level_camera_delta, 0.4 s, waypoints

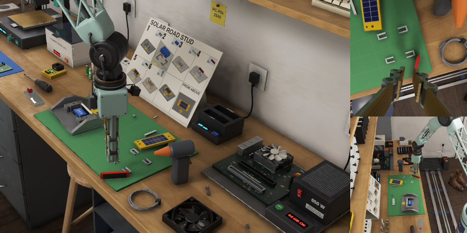R -146 883 1218, 0 100 2, 26 2 -96, 22. Base. Camera 977, 3 52 85, 100 -5 0

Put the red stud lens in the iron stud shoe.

R509505480497512499500 B500500500
